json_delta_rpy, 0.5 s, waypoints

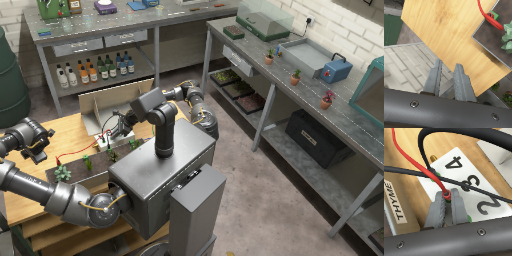R 578 -140 78, 43 52 -74, 78 -63 1, 11. L 569 260 256, 57 0 -82, -82 0 -57, 20. Base. Camera -425 475 1257, 44 -57 -69, -75 -66 7

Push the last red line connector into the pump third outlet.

{"right": {"position": {"x": 0.3, "y": 0.2, "z": -12.7}, "rotation": {"roll": -0.4, "pitch": 0.6, "yaw": 0.0}, "grip": 0.00}, "left": {"position": {"x": 1.7, "y": 0.1, "z": -0.9}, "rotation": {"roll": -0.1, "pitch": 0.2, "yaw": 0.1}}}
